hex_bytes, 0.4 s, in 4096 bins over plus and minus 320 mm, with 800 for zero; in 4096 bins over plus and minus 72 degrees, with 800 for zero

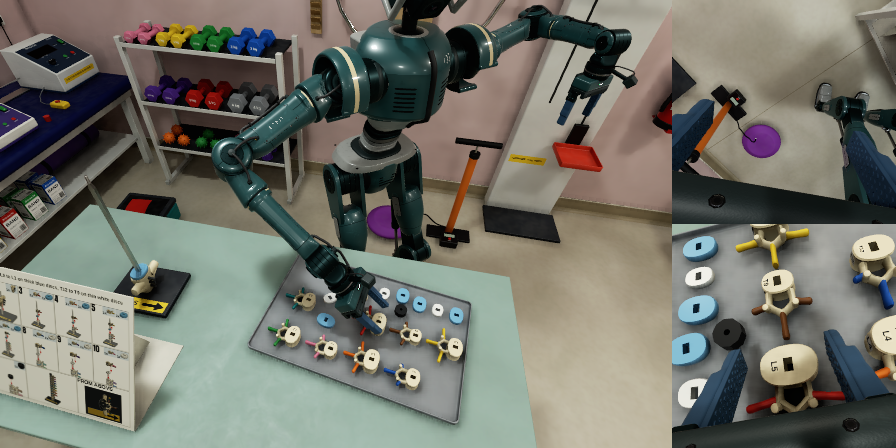R 125 784 479, 67 70 -22, -31 0 -95, 65. L 731 527 1015, 0 100 -1, -87 0 -49, 110. Base. Camera 840, 2 70 71, 100 -2 0

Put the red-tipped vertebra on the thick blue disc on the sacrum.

78280387B7EA7F4815695800800800800800800000800800800
